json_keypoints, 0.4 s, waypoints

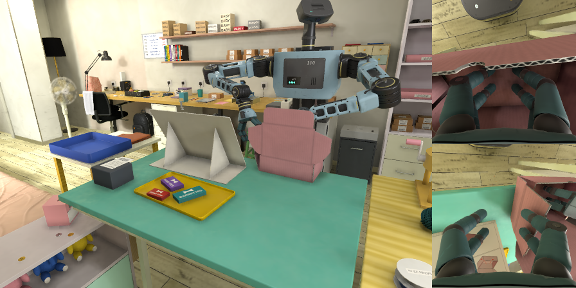R 371 -157 119, 20 36 -91, -3 93 36, 54, tips 19 -35 131, 19 35 131, -19 35 131, -19 -36 131. L 384 53 20, 6 -7 -100, 22 97 -6, 26, tips 19 21 131, 19 -22 131, -19 -22 131, -19 22 131. Base. Camera 1484 315 493, -81 -49 -32, -51 86 -3
{"right": {"points": [346.2, -199.5, 228.6, 371.7, -191.4, 105.9, 369.6, -122.0, 132.5], "thumb": [18.8, -35.4, 131.4], "index": [18.6, 35.2, 131.4], "middle": [-18.6, 35.3, 131.2], "ring": [-18.6, -35.6, 131.2]}, "left": {"points": [377.0, 61.6, 140.0, 388.8, 75.5, 19.1, 378.7, 30.3, 21.8], "thumb": [18.6, 20.7, 131.1], "index": [18.6, -21.9, 131.1], "middle": [-18.6, -22.3, 131.3], "ring": [-18.6, 21.6, 131.5]}, "base": [0.0, 0.0, 0.000]}

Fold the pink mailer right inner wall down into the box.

{"right": {"points": [355.9, -99.7, 238.1, 381.6, -127.7, 117.7, 384.6, -49.9, 125.7], "thumb": [18.8, -37.5, 131.4], "index": [18.6, 37.9, 131.4], "middle": [-18.6, 36.9, 131.2], "ring": [-18.6, -36.6, 131.2]}, "left": {"points": [376.6, 64.7, 130.1, 389.6, 79.7, 8.7, 378.1, 27.8, 12.8], "thumb": [18.7, 27.3, 133.9], "index": [18.6, -22.6, 130.8], "middle": [-18.6, -22.8, 130.7], "ring": [-18.6, 21.5, 131.5]}, "base": [0.1, 0.1, 0.000]}
